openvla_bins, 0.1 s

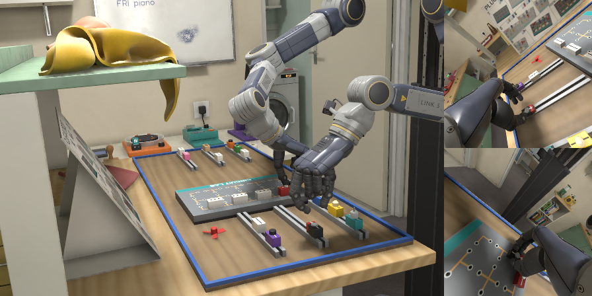R 174 83 1157, 8 97 25, 93 -16 33, 12, tips 15 32 124, 23 60 125, 6 59 125, -10 43 56, -22 42 51. L 179 108 906, 6 97 24, 95 -13 29, 26, tips 15 -26 124, 24 -67 125, 6 -67 125, -10 -40 66, -22 -39 60. Base. Camera 424, -6 -97 -24

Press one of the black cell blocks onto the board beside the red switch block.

127 125 127 128 128 128 0 127 121 131 128 131 129 129 132 130 128 128 128 128 128 128 129 134 129 128 128 128 69 128 128 128 128 128 128 128 128 128 128 128 128 128 128 128 128 128 128
